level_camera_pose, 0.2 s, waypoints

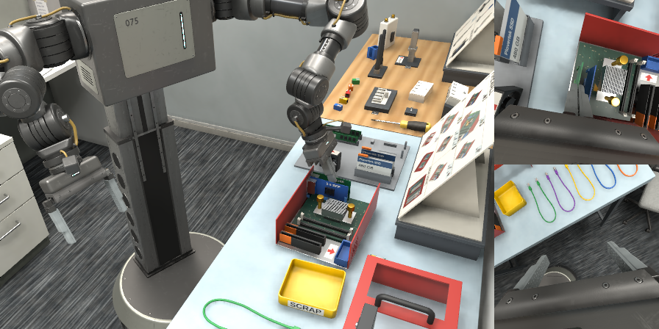R -323 623 690, 35 88 -31, -66 0 -75, 110. L 210 778 1019, 38 90 -20, -47 0 -88, 0. Base. Camera 857, -2 58 81, 100 3 0
R419656423535588469434500425110 L553695505538590480453500412000 B500500500

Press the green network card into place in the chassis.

R420656422535588469434500425110 L553698505538590480453500412000
